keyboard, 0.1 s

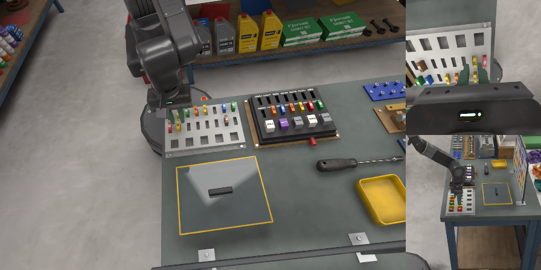R -124 523 373, 0 100 0, -100 0 -9, 19. Base. Camera 588, -8 86 51, 100 9 0

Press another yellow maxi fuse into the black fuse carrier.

> f3
